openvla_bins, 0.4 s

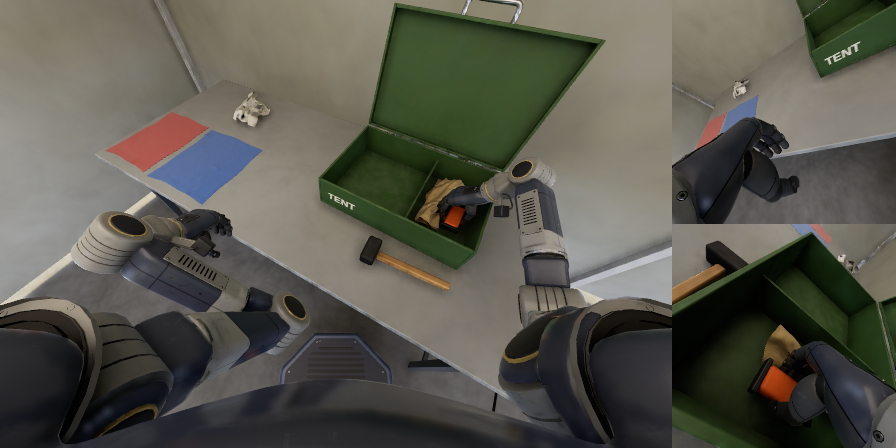R 378 -18 724, 13 60 79, -84 -36 42, 39, tips 15 18 125, 20 73 125, 4 73 125, -12 72 122, -28 70 110. L -283 46 552, 0 54 84, -15 83 -54, 43, tips 15 -18 124, 21 -76 125, 4 -76 125, -13 -77 121, -28 -79 110. Base. Head 0 57. Camera 648, 0 -54 -84

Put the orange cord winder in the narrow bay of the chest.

128 134 138 129 126 129 65 130 130 127 127 127 128 128 126 128 128 129 128 128 127 128 128 128 128 128 128 128 115 128 128 128 128 128 128 128 128 128 128 128 128 128 128 128 128 128 128 128 128
